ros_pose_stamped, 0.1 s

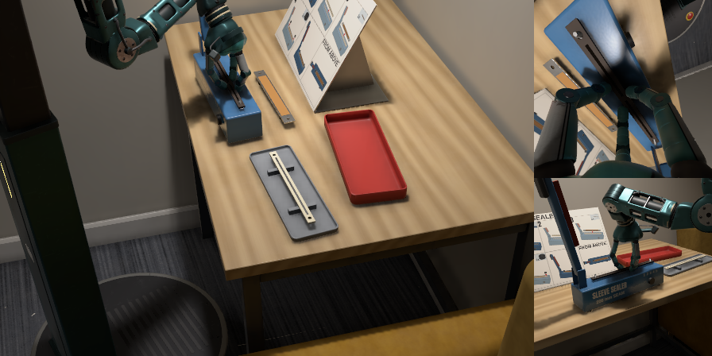R 382 19 94, 0 0 -100, -27 96 0, 31, tips 0 -29 153, 12 7 154, -25 14 152. Base. Camera -358 -1425 1056, 39 69 -61, 85 -53 -5
pose: {position: {x: 0.3824, y: 0.0190, z: 0.0940}, orientation: {x: -0.134, y: 0.991, z: 0.001, w: 0.001}}
gripper: {position: 0.0308}
thumb: {thumb_x: 0.0000, thumb_y: -0.0288, thumb_z: 0.1526}
index: {index_x: 0.0119, index_y: 0.0069, index_z: 0.1545}
middle: {middle_x: -0.0247, middle_y: 0.0142, middle_z: 0.1523}
base: {forward: 0.0000, left: 0.0000, turn_left: 0.000}

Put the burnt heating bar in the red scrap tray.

pose: {position: {x: 0.3824, y: 0.0190, z: 0.0960}, orientation: {x: -0.134, y: 0.991, z: 0.001, w: 0.001}}
gripper: {position: 0.0161}
thumb: {thumb_x: 0.0000, thumb_y: -0.0274, thumb_z: 0.1523}
index: {index_x: -0.0015, index_y: -0.0008, index_z: 0.1472}
middle: {middle_x: -0.0238, middle_y: 0.0140, middle_z: 0.1520}
base: {forward: 0.0002, left: 0.0000, turn_left: 0.000}
